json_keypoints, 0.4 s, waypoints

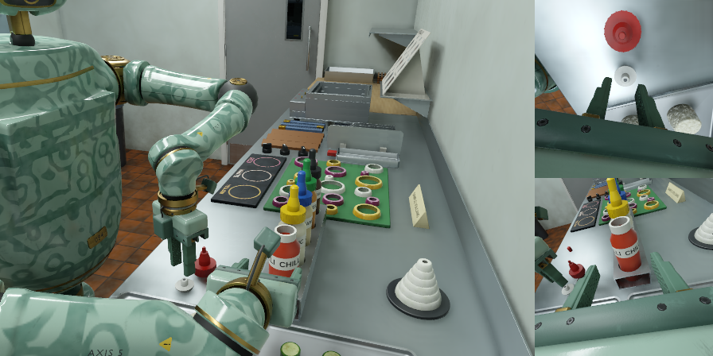R 551 -118 1023, -1 95 -30, 100 0 -1, 72. L 358 -29 936, 0 0 -100, 87 -50 0, 34. Base. Camera 666 -598 1387, -23 89 -39, 97 26 2
{"right": {"points": [551.7, -232.8, 1059.2, 505.0, -118.6, 1023.0, 597.0, -118.3, 1022.5]}, "left": {"points": [358.9, -28.8, 1056.4, 381.7, -42.8, 936.3, 335.0, -15.8, 936.5]}, "base": [0.0, 0.0, 0.000]}

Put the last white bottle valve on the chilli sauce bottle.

{"right": {"points": [551.9, -232.6, 1059.0, 505.2, -118.5, 1022.8, 597.2, -118.1, 1022.2]}, "left": {"points": [359.8, -29.7, 1022.4, 383.1, -45.0, 902.6, 336.4, -18.1, 902.2]}}
